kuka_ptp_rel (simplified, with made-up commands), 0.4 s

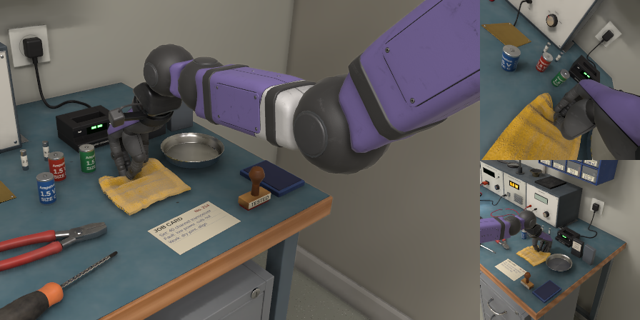R joints 6 35 53 -7 -57 0, 665 -36 865, -9 0 -100, 100 2 -9, 1, tips 17 45 117, 21 60 122, 4 63 122, -13 62 120, -28 63 108. Torso joints 361. Camera -22 379 1331, 62 -62 -48, -68 -73 7

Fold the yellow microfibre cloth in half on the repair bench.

PTP_REL {A1 0.12, A2 -1.20, A3 1.89, A4 -0.26, A5 -0.69, A6 0.17}
GRIP(0.0)
SET_thumb({thumb_x 0.2, thumb_y 3.7, thumb_z -0.8})
SET_index({index_x -0.4, index_y -4.4, index_z -0.6})
SET_middle({middle_x -0.2, middle_y -4.0, middle_z -0.5})
SET_ring({ring_x 0.0, ring_y -3.6, ring_z 0.1})
SET_little({little_x -0.1, little_y -3.3, little_z 0.0})
